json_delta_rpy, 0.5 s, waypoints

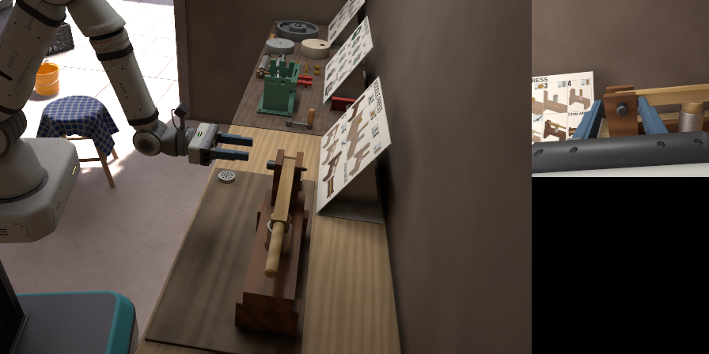R 631 -78 272, 97 -23 0, -23 -97 -1, 50. Base. Camera 557 -912 812, 12 80 -59, 99 -10 7

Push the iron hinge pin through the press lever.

{"arm": {"position": {"x": -11.6, "y": 2.6, "z": 26.3}}}
